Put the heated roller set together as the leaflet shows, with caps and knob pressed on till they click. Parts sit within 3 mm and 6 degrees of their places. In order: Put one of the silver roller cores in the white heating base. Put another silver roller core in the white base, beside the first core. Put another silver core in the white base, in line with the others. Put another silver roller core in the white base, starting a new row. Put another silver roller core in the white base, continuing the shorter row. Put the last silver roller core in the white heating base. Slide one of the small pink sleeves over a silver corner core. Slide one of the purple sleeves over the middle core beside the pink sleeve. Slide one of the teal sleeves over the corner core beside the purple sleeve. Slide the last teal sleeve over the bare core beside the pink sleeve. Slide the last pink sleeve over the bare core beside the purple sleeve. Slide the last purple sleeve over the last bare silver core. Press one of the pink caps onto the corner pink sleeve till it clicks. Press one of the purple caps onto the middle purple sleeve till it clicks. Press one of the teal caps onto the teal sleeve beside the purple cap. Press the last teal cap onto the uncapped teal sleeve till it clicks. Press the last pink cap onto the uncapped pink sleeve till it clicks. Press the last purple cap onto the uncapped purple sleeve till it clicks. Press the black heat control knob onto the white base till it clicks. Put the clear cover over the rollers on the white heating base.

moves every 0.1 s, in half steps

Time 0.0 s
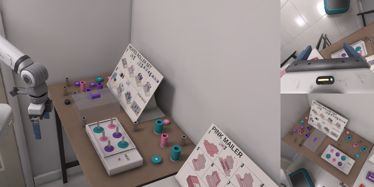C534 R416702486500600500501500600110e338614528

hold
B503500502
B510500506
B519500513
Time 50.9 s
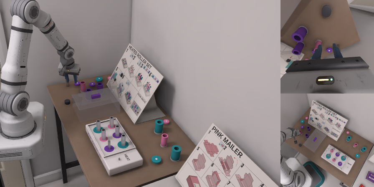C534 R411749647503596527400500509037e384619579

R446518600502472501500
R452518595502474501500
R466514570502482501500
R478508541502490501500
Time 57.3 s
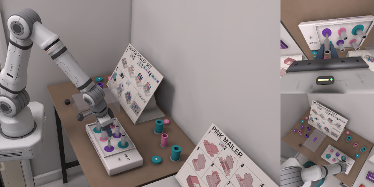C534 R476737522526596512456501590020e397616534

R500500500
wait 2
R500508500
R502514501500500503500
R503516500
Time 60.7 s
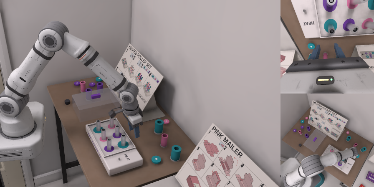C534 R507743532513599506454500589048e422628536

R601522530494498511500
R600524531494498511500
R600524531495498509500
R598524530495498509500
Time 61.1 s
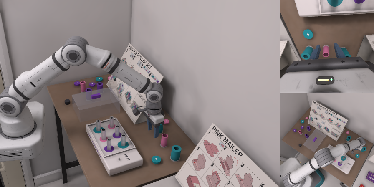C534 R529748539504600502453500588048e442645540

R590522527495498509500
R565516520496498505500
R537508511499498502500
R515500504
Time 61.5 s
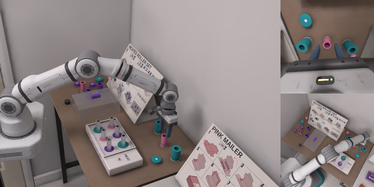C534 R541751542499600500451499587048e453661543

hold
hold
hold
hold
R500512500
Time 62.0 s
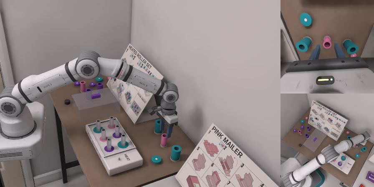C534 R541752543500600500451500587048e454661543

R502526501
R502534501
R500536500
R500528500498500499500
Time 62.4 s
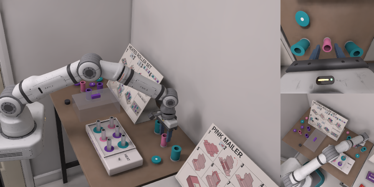C534 R542759543500600500451500587048e455664543

R500518500
R500508500
hold
R498500499500500500460
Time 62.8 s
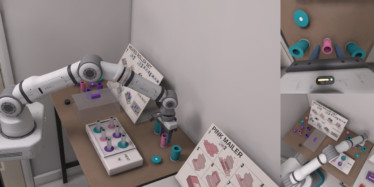C534 R542761543500600500451500587048e456665543

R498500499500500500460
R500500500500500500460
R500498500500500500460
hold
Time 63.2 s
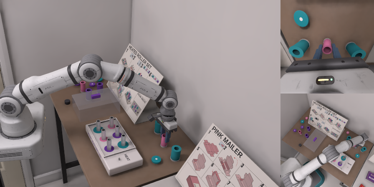C534 R542761543500600500451500587030e456665543

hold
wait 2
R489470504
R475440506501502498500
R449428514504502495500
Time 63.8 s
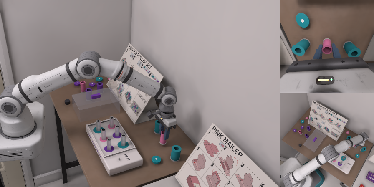C534 R539754543501600500452500588031e453660543

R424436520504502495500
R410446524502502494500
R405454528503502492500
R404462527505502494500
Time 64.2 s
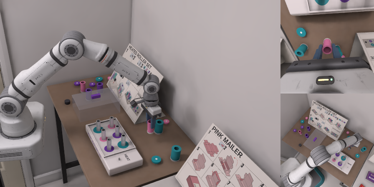C534 R521742548507600503453501588030e436639545

R402466525505502494500
R401470527503502492500
R398472527503502492500
R398472527505502494500
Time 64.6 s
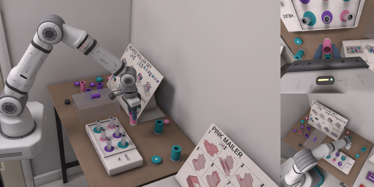C534 R499736554513599505455501589030e415624546

R401474527506502492500
R404478527506500492500
R410482524505500494500
R437492517502502497500
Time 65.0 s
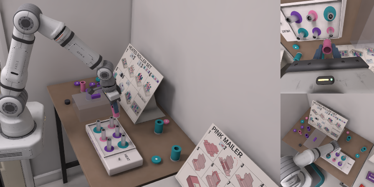C534 R478731559519598509456500590030e394615546

R464502510501502498500
R486510505
R497510500
R500508500
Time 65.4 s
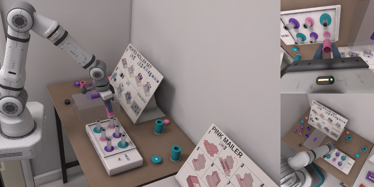C534 R473732560520597510456500590030e391614546

hold
R500502500
hold
hold
hold
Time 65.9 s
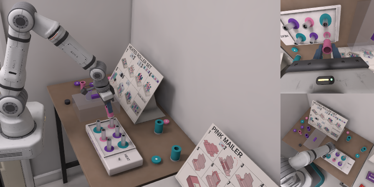C534 R473733560520597510456500590030e392615546

hold
R503508500
R503514500
R503514500
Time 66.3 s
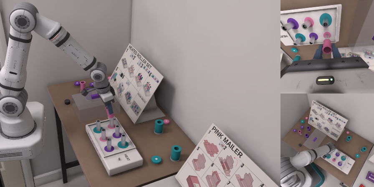C534 R474735560520597510456500590030e393615547

R500508500501500498500
R502504501
R506500502500500500500
R506502502498500503500
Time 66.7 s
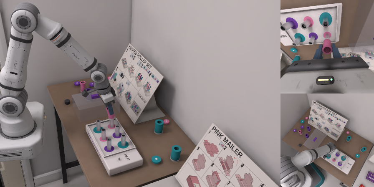C534 R474736561520597510456500590030e394615547

R504506501497500508500
R503508502495500514500
R505510504491500518500
R506518502491500518500
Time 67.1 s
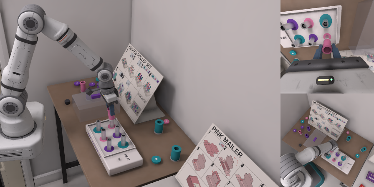C534 R475738561510599504456500590030e400617548

R506526502492500517500
R504534501493500512500
R503538502495500509500
R502536501
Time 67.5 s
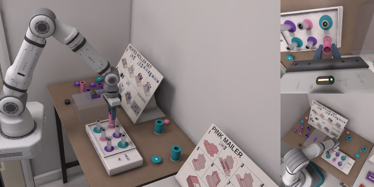C534 R476745562501600500456500590030e409621550

R500532500499500502500
R498522499
R500510500
hold
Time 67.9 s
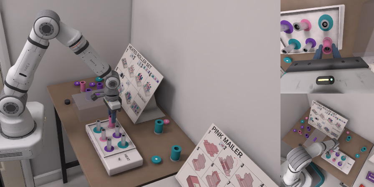C534 R476749562501600500456500590030e413623551

R500502500
hold
hold
R500502500500500500513
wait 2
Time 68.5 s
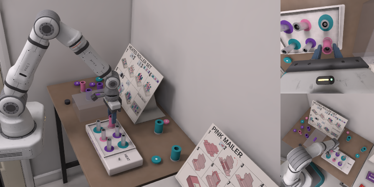C534 R476750562500600500456500590042e413623551

hold
hold
hold
R499462502
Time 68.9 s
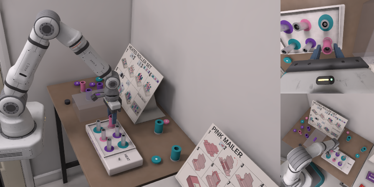C534 R476749562500600500456500590043e413623551

R497426508500500500511
R490420533
R482438562500498500500
R480462588
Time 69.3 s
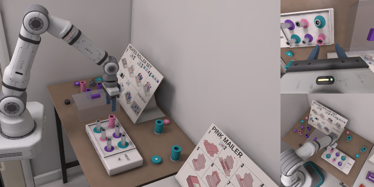C534 R474734571501600500456501590054e403618552

R475482602502498501500
R471498606
R472510608502498501500
R473516610
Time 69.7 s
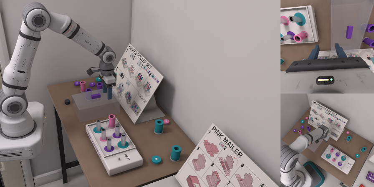C534 R467734594500600500454500589054e401619559

R473518610500498500500
R472522608
R474524606
R474526606502498501500
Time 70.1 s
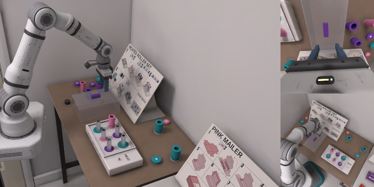C534 R461738618500600499454501589054e403622571

R472528608
R474530606503498500500
R472532605
R475534602502498501500
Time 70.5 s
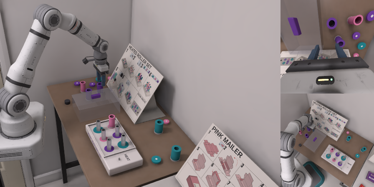C534 R455745640500600500452501588054e405628584

R476536593
R484532563
R493524532
R500514510
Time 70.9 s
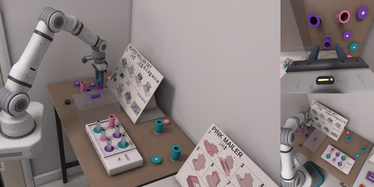C534 R452751652500600499452500588054e407635594

R500506503
hold
hold
hold
R500514500
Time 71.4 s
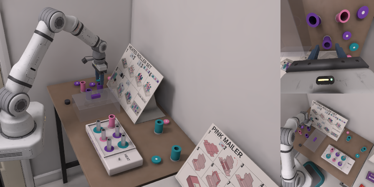C534 R452751652500600500452500588054e407635594

R501526498
R501534498
R500534500501498498500
R500528500
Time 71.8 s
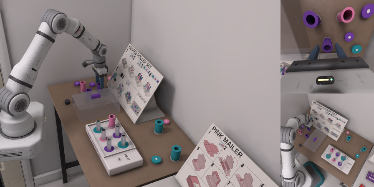C534 R452758652500600500451500587054e409638597

R500518500
R500508500
hold
hold
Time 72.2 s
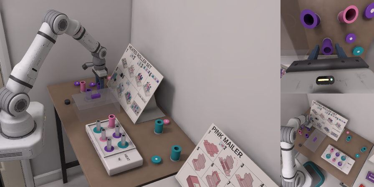C534 R452760652500600500451500587054e410639598

R500500500500500500460
R500500500500500500460
R500500500500500500460
R500498500500500500460
R500498500500500500460
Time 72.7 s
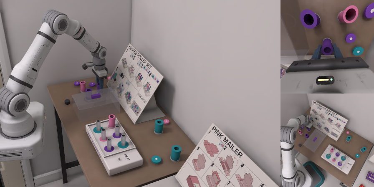C534 R452760652500600500451500587037e410639598

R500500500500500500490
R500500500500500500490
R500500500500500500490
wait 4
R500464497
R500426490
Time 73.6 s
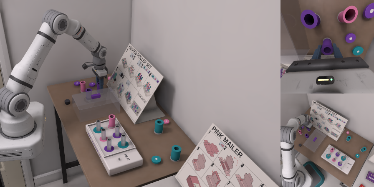C534 R452758652500600500451500587037e409638597

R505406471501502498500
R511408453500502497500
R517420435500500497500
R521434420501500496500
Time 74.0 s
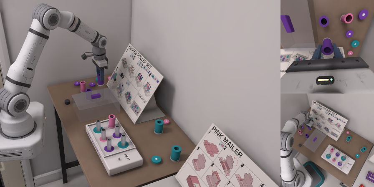C534 R454739643502600501452500588037e403627584

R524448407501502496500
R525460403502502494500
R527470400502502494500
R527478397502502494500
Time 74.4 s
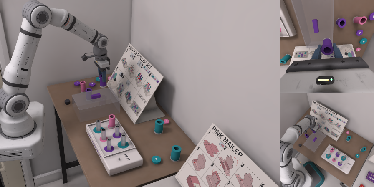C534 R460729622506600504453500588037e397620569

R526486394502502494500
R526490394501500496500
R528494395501500496500
R528498395502502494500
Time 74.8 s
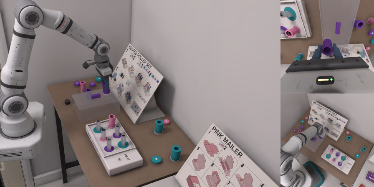C534 R466727599510599506453499588037e393616558

R526500394501502493500
R526500394501502493500
R528500395502502494500
R528502395502502494500
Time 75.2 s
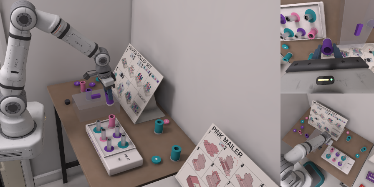C534 R472727576514599508454500589037e391615550

R528504395502502494500
R526506394502502494500
R527510397501502493500
R525514406499502494500
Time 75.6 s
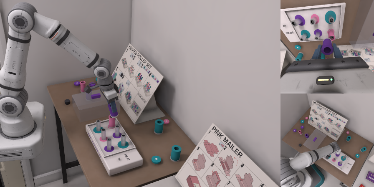C534 R478728553519598510456500590037e393615544

R519516436501500496500
R510516467
R504514488
R501512496
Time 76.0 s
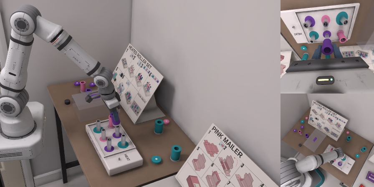C534 R481731544521597510456500590037e396616542

R500510500
hold
hold
R500500500
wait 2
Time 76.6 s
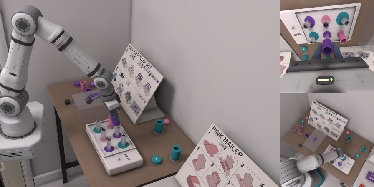C534 R481733544521597510456500590037e397616542

hold
R502508501
R502516501500502500500
R502514501
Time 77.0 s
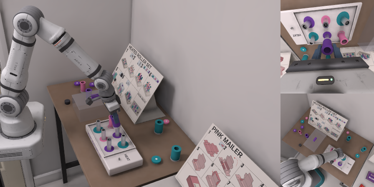C534 R481735544521597510456500590037e398617542

R502508501
R503504502
R506502502
R506502502498500503500
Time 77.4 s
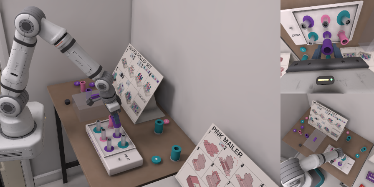C534 R482736544520597510456500590037e400617542

R504504501497500508500
R504508501495500514500
R506510502492500517500
R505518504491500518500
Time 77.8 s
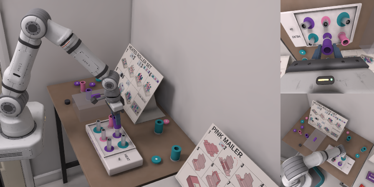C534 R483738545510599505456500590037e405619543

R505526504492500517500
R504534501493500512500
R503538500495500509500
R502538501
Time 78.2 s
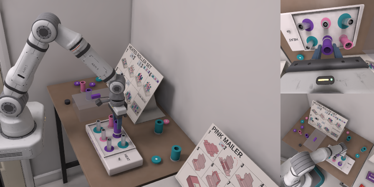C534 R484745545501600501456500590037e414623544

R500532500499500502500
R500520500
R500510500
hold
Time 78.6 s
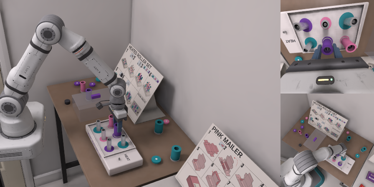C534 R484749545501600500456500590037e417625544

hold
R498502499500500500512
hold
hold
hold
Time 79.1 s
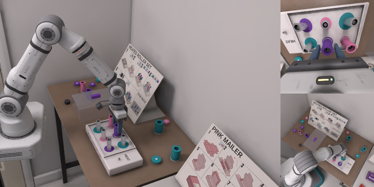C534 R484750545501600500456500590049e417625544

hold
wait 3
R502468501
R508442503500500500512
R532450514500498500500
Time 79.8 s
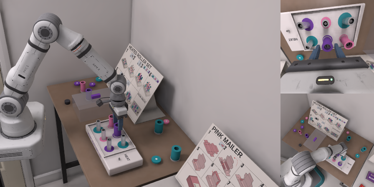C534 R484743545501600500456500590049e414623544

R560476526
R586500536
R595512541500498500500
R595520541500496500500
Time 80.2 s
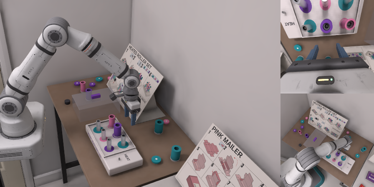C534 R501741553500600500455500589061e425630547

R595524541
R598528540501498498500
R597528542501496498500
R593526539
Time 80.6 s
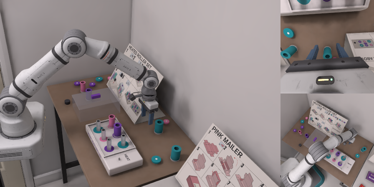C534 R522747562500600500453500588061e441644552

R586524536
R560518526
R533510516500498497500
R514502505
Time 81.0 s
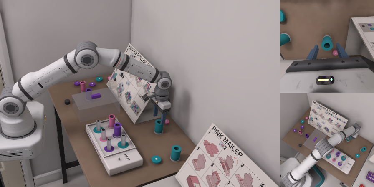C534 R536751568500600500452500588061e450657555

R503502500500500500500
hold
hold
R500498500
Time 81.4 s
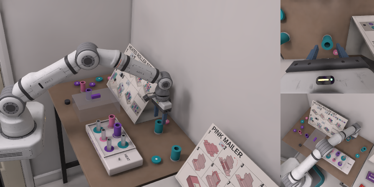C534 R536752568500600500452500588061e451658555

hold
hold
hold
R500512500
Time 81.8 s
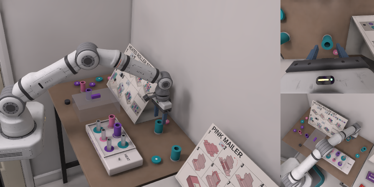C534 R536752568500600500452500588061e451658555

R500526500
R500534500
R500534500
R500528500
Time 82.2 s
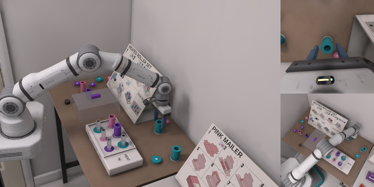C534 R536759568500600500452500588061e453661556

R500518500
R500508500
hold
hold
R500500500500500500460
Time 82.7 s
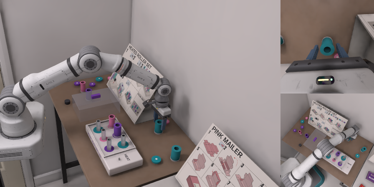C534 R536761568500600500452500588061e453662556

R498500499500500500460
R498500499500500500460
R500498500500500500460
R500498500500500500490
